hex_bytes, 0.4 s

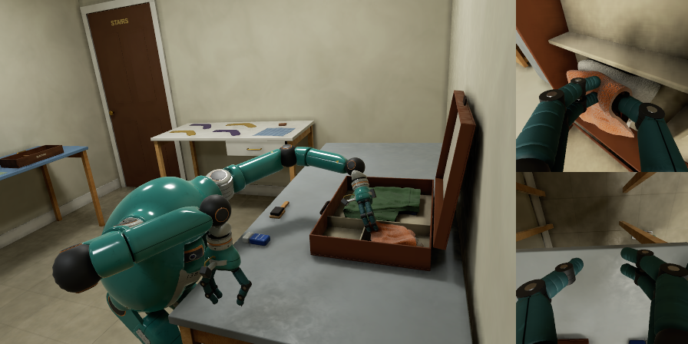R -135 576 786, -1 100 0, -92 -1 39, 47, tips 0 -33 145, 12 31 147, -12 32 147. L 335 639 1189, 8 75 -66, 43 57 70, 3, tips 0 10 146, 12 -10 147, -12 -10 148. Base. Camera 1506, -3 31 95, 99 10 0

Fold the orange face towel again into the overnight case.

8008008008008008009FB8008008008008008008008008008517BE795800800800FF1800800800800800800800800800800800800
